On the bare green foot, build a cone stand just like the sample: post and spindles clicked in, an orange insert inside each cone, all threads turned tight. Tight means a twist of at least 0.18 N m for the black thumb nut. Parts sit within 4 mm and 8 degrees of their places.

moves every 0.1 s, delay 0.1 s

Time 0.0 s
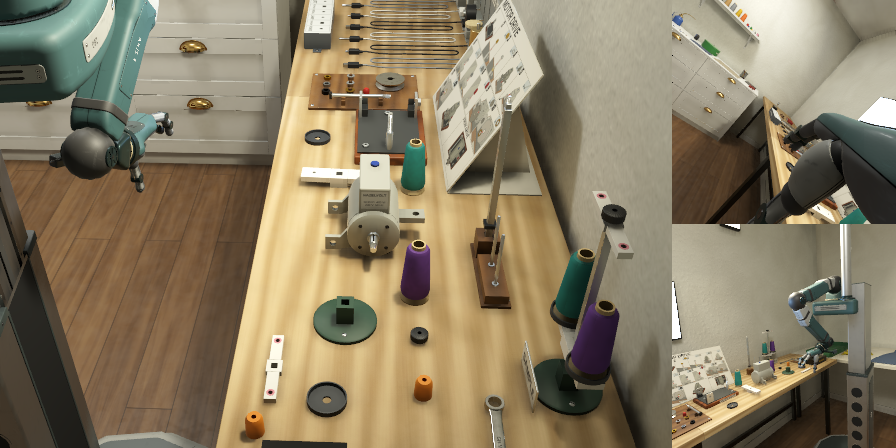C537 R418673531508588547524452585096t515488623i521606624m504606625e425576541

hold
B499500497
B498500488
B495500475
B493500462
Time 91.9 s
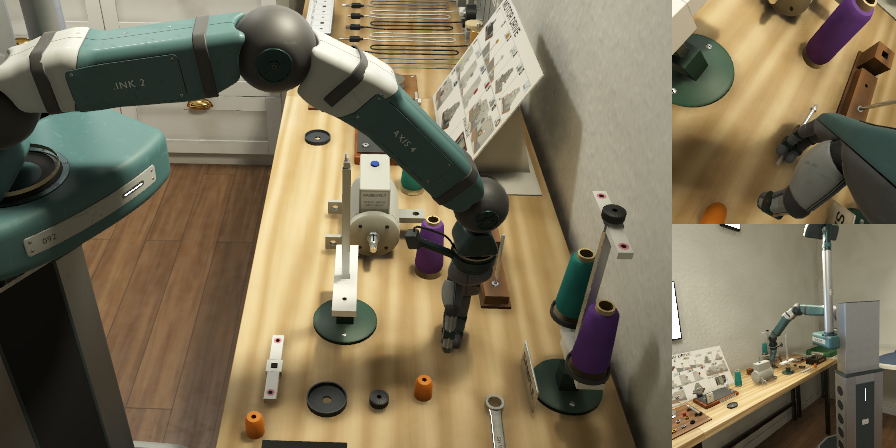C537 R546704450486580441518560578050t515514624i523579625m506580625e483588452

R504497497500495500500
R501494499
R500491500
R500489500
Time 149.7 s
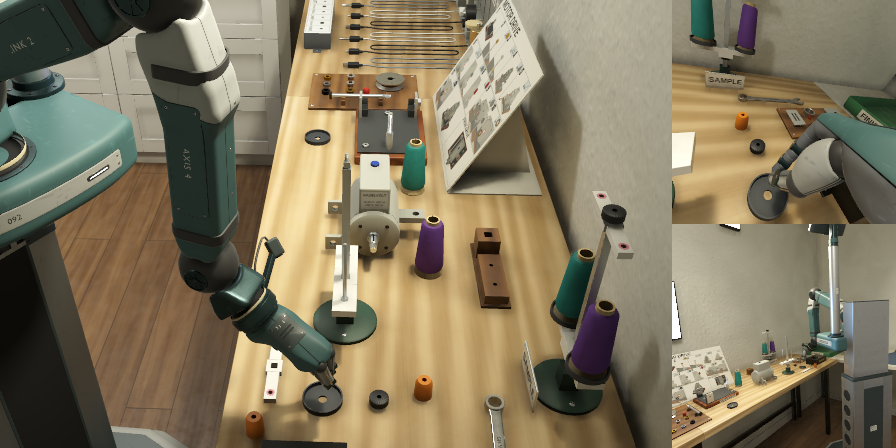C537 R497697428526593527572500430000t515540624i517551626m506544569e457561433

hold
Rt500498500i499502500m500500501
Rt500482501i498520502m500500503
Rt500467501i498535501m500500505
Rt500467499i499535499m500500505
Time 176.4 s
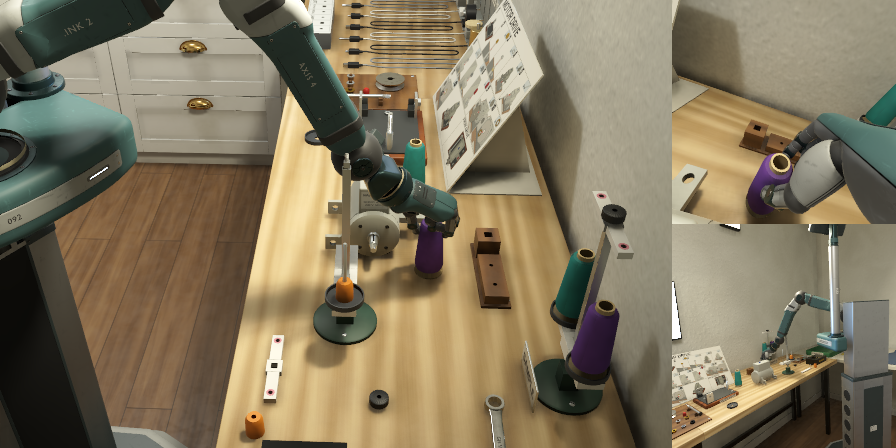C537 R541689501508593536597500478019t515522624i515569625m507543571e462568474

R500494500i502483495m500500497
R500487500m500500497
R500482500
R500479500m500500497
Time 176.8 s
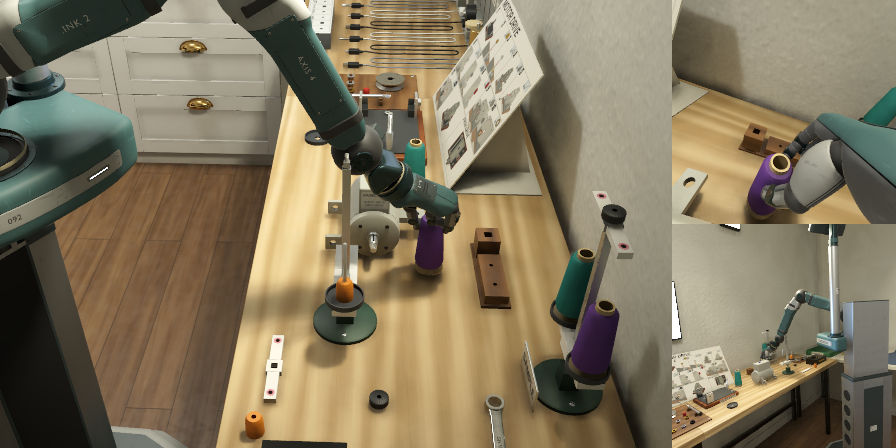C537 R541685501509593536597500478019t515522624i515568625m507543568e460564473

R499481500
R500487500m500500497
hold
hold
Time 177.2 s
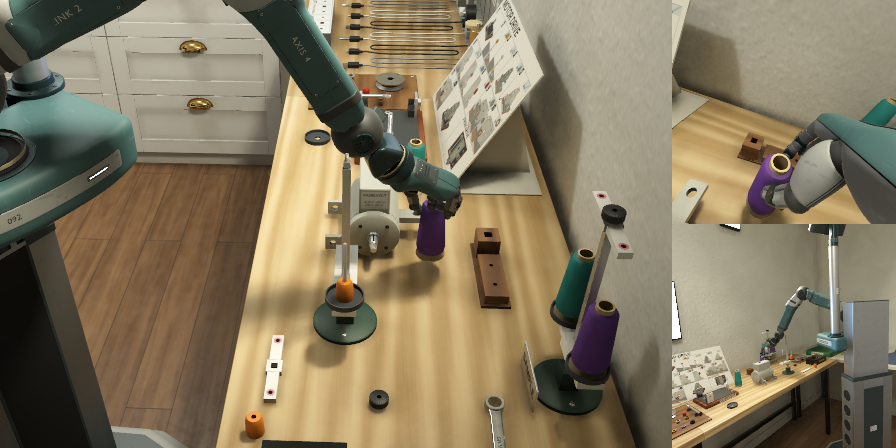C537 R541679501508593536597500478019t515522624i515568625m507544565e458560473

Rm500501498
R499497499
R499486498
R498473496500501500500
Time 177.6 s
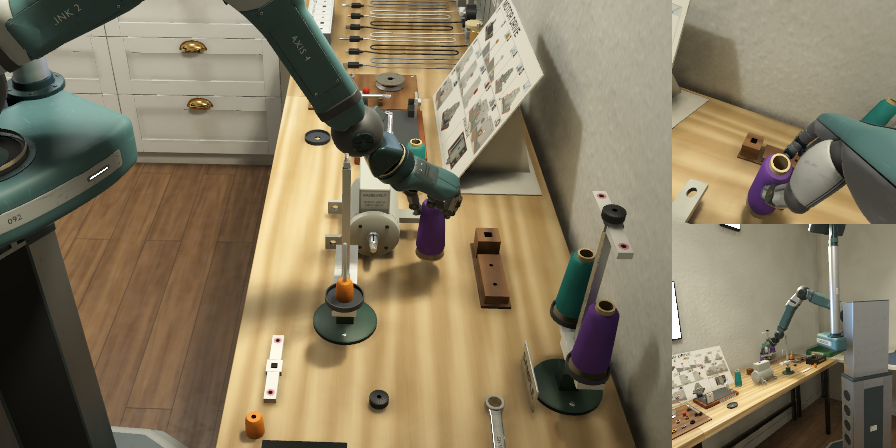C537 R541677500508593536597500477019t515522624i515568625m507544563e457559472

R495462491501502501500
R491456485501503501500
R487456479500504501500
R484460474500504501500
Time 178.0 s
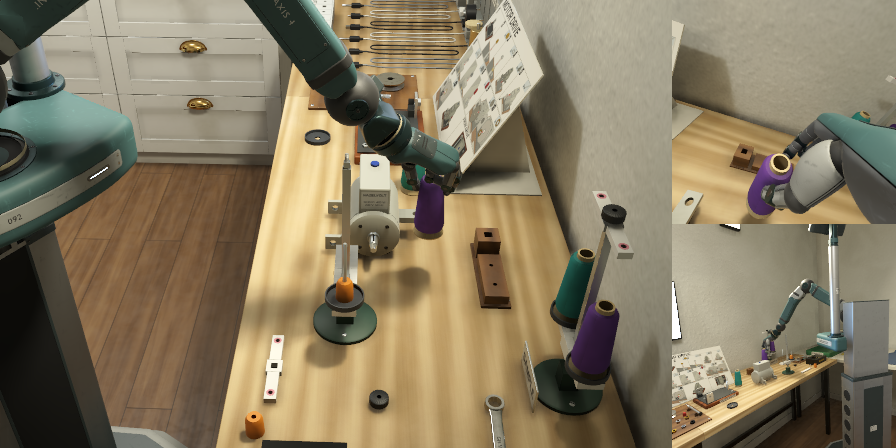C537 R538660494509593537596501473019t515522624i515568625m507545563e448545468

R482465469500505501500
R480468466500506501500
R480469464500507501500
R479470464500507501500
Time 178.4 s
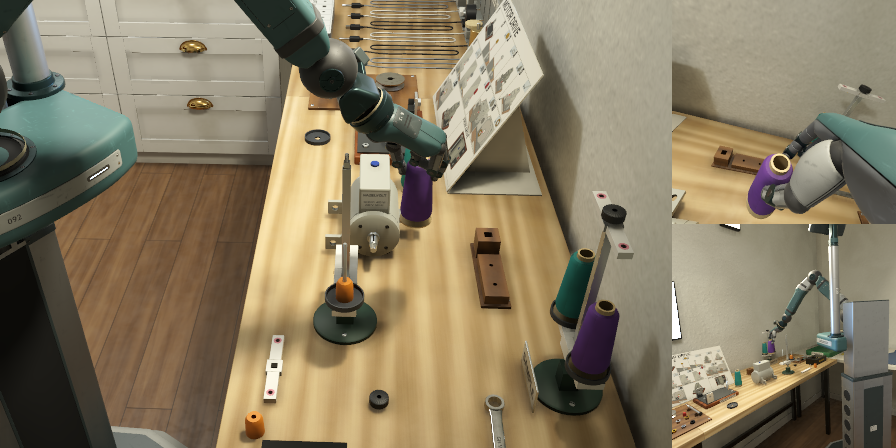C537 R530646481512593536594502465019t515522624i515568625m507545563e436533462

R479470464500507501500
R479470464500508501500
R476472464500508501500
R472477465500508501500
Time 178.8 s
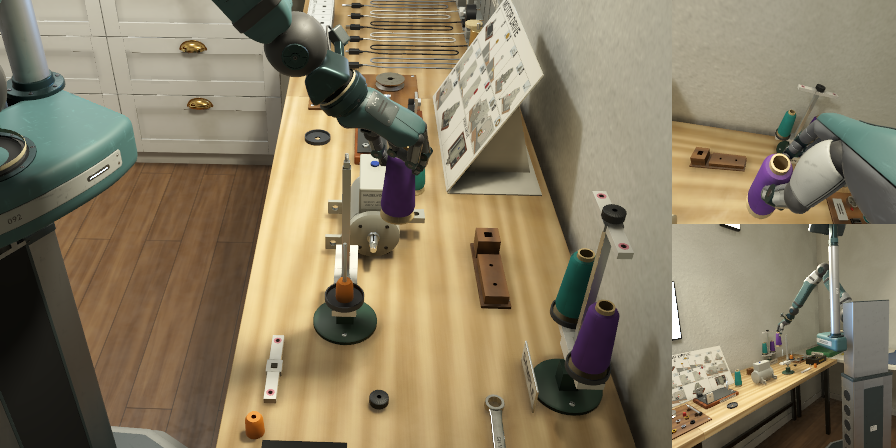C537 R519632464515592535589503454019t515522624i515568625m507545563e422525456

R466489470500507500500
R462502477500506500500
R468513486500504501500
R477520493
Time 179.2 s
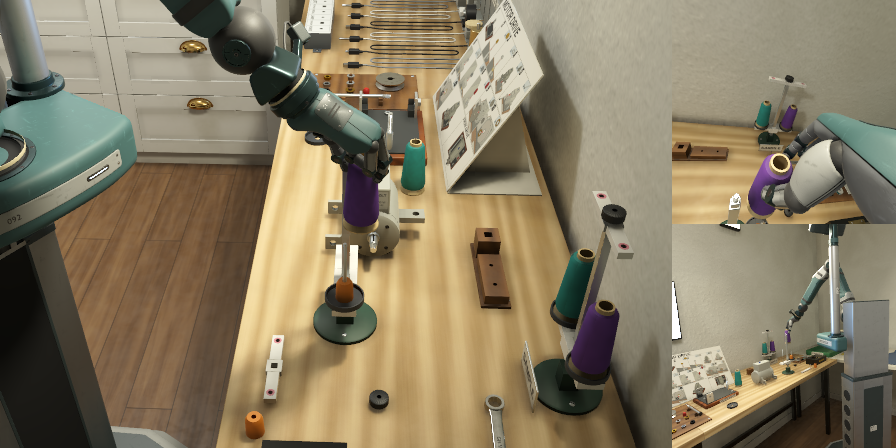C537 R505634455518592534585503447019t515522624i515568625m507545563e411520454

R489528497500501501500
R497534499
R500541499
R500546499
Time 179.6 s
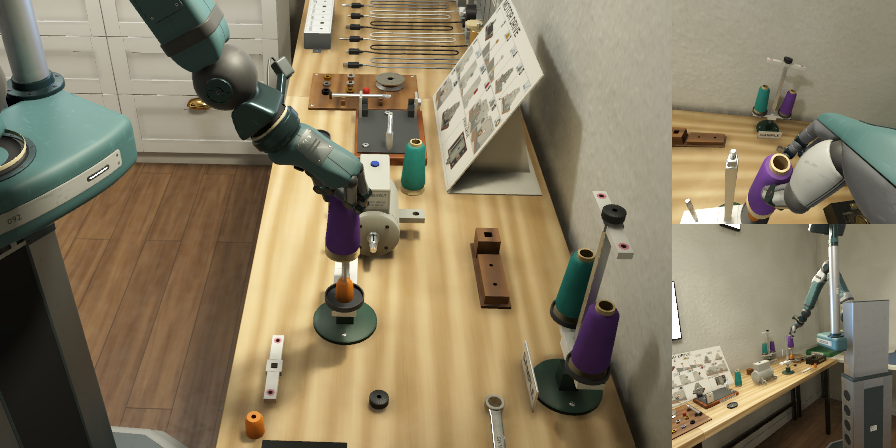C537 R504650455517592534584504447019t515522624i515568625m507545563e422524453

R500541499
R500532500
R499517500
R499505500
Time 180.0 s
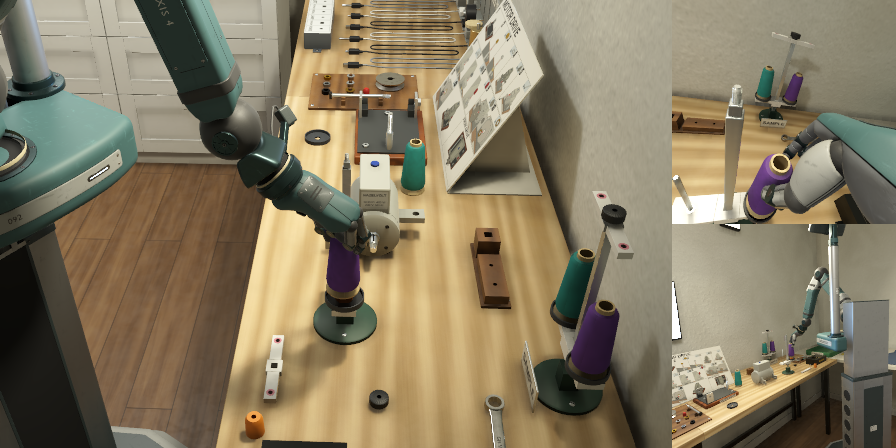C537 R504661455517592534584504447019t515522624i515568625m507545563e434532452

hold
hold
R500503499499500499500
R500507499499499498500
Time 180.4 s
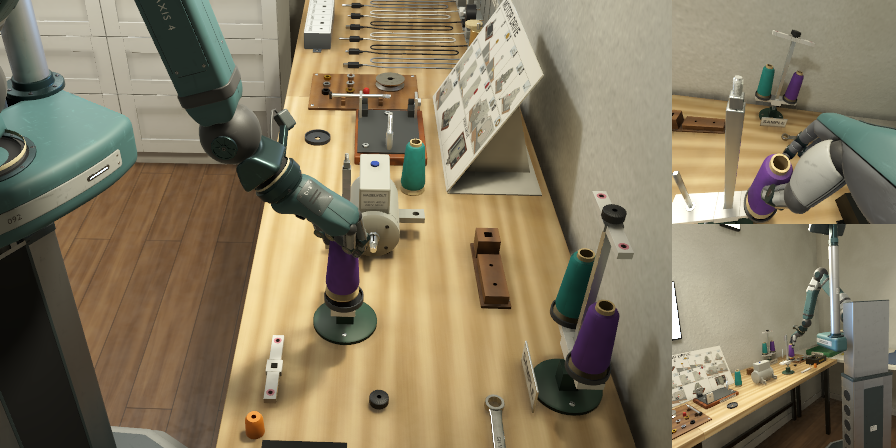C537 R504662455518592534585503447019t515522624i515568625m507545563e435532452

R500508500
R500507500
hold
hold
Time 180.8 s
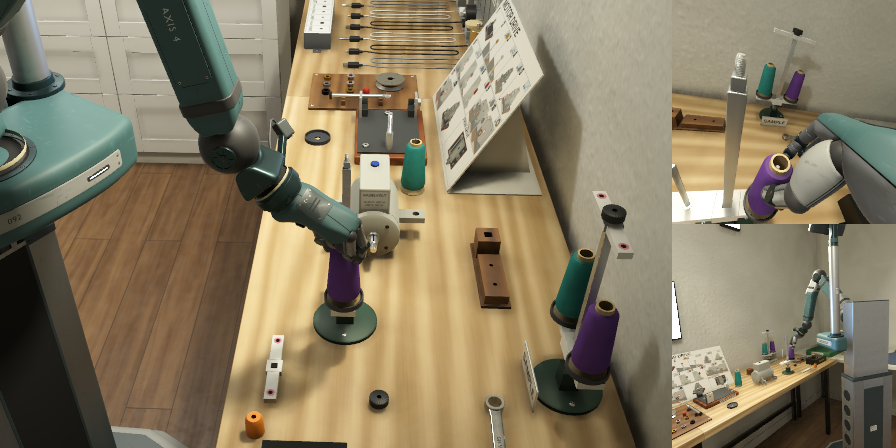C537 R504664455519592533585502447019t515522624i515568625m507545563e437534452

R500500500
hold
Rt501514497i502488497
Rt500505499i500496499
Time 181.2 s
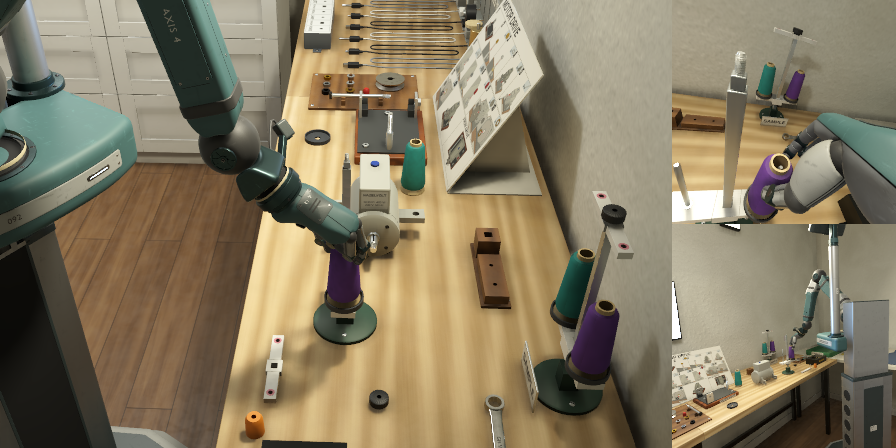C537 R504664455519592534585502447019t515522624i515569625m507545563e437534452

Rt500499500i500501500
Rt500497500i500503500
Rt500495500i500504500
Rt500490500i500511500m500499505
Rt500493500i500509500m500498507
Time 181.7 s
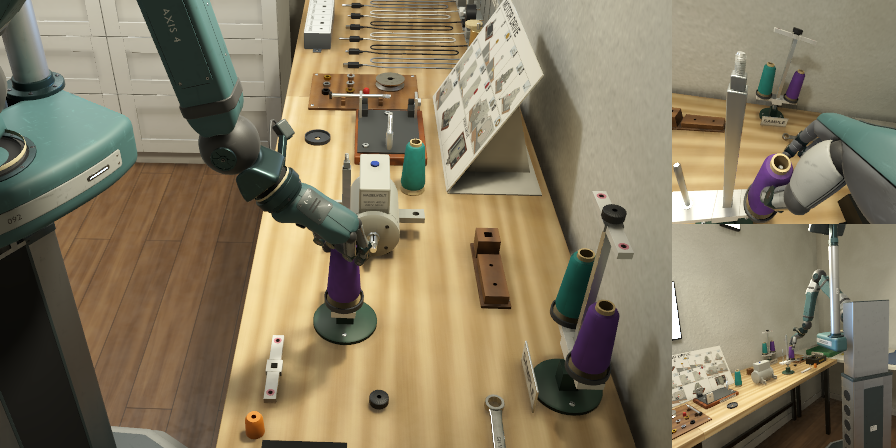C537 R504664455519592534585502447025t515518624i515573625m507544563e437534452

Rm500499509
Ri500501500
Rm499501504
R499498499t500501500
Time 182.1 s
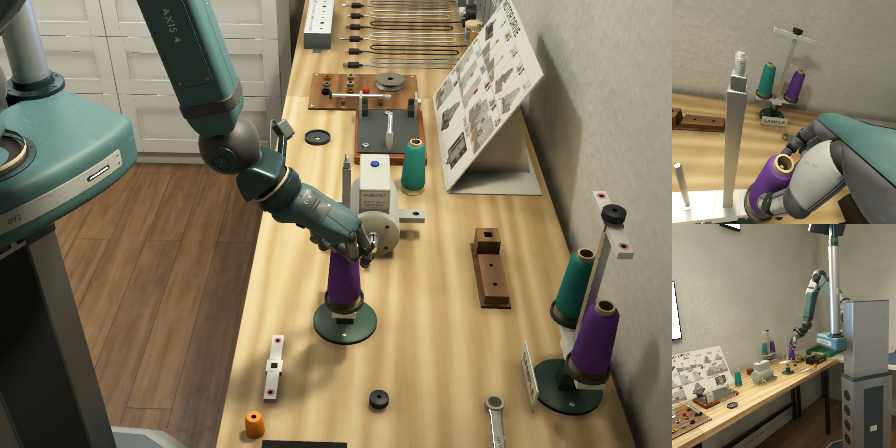C537 R504664455519592534585502447034t515513624i515580625m507543571e437534452

R498490496500501500500m500501503
R496480493500502500500m500500502
R494476492500502499500
R494478492500502500500
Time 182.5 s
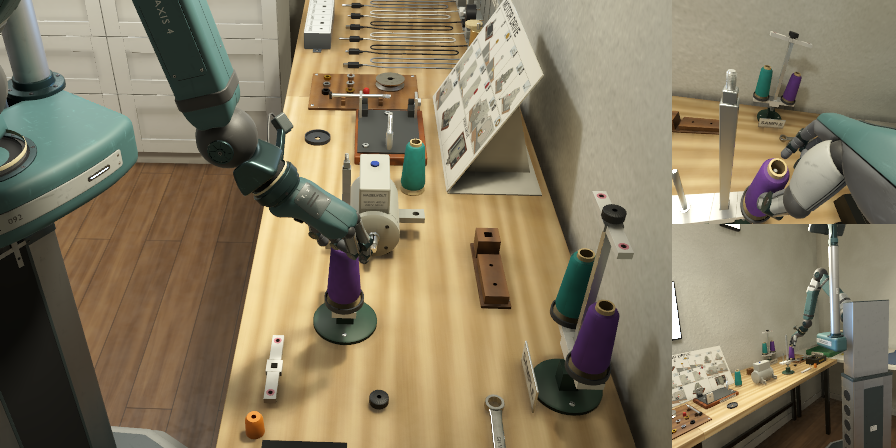C537 R502657452520592533584501445034t515513624i515580625m506543575e430529451

R498487495
hold
hold
hold
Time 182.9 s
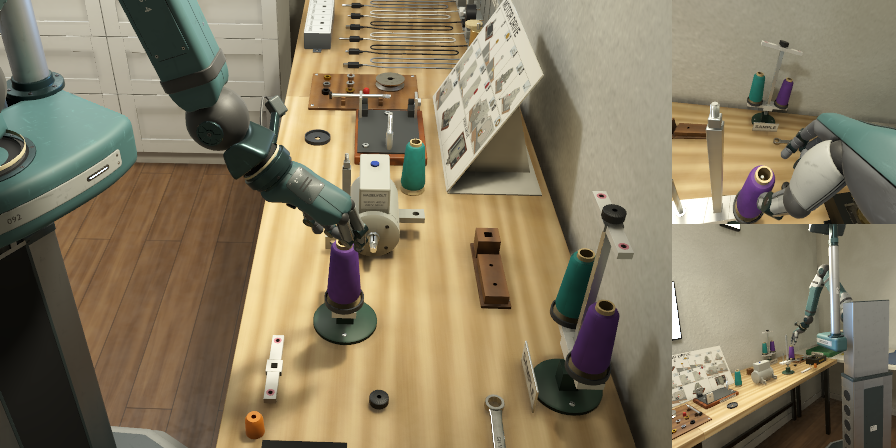C537 R502654451520592533583502445033t515513624i515580625m506543575e427527451

R500485502498498497500t500494500i500506500
R500470506496495495500t500490500i500510500
R501461515494491493500
R503460525493488491500
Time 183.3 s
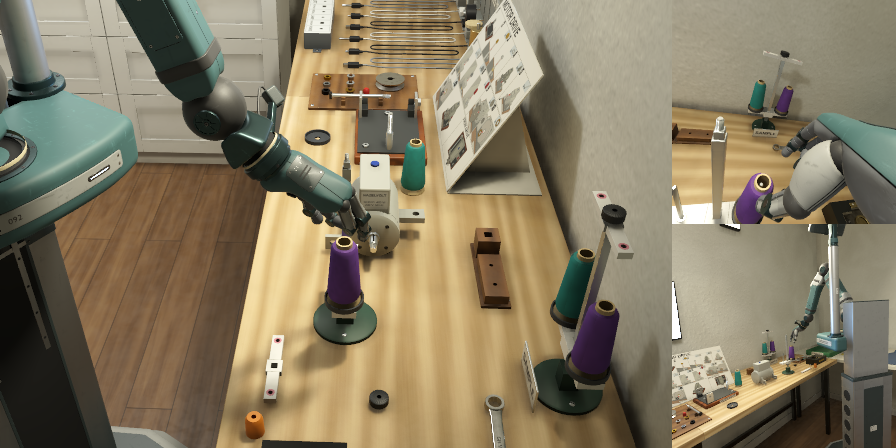C537 R502646453523592531586496449044t515507625i515587626m506543575e418523453

R504466535493485492500
R504475541493484493500
R503483544494484493500
R502489547494483494500
